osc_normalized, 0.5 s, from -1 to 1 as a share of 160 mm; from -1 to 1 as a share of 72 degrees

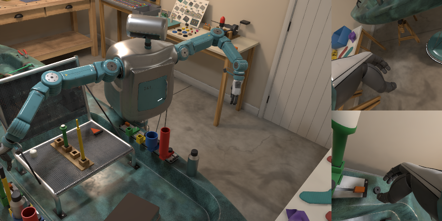R 211 -856 66, 0 0 -100, -39 -92 -1, 41, tips 15 19 125, 23 75 126, 7 75 125. L 364 459 67, -24 20 -95, -73 61 31, 40, tips 15 -19 124, 24 -74 125, 6 -74 126. Base. Camera 1374 -949 1066, -63 54 -55, 62 79 6

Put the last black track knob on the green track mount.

[-0.071, -0.054, -0.210, 0.000, 0.000, 0.000, 0.14, 0.000, 0.000, 0.000, 0.000, 0.000, 0.000, 0.000, 0.000, 0.000, 0.000, 0.000, 0.000, 0.000, 0.000, 0.000, 0.17, 0.000, 0.000, 0.000, 0.000, 0.000, 0.000, 0.000, 0.000, 0.000, 0.000, 0.000, 0.000]
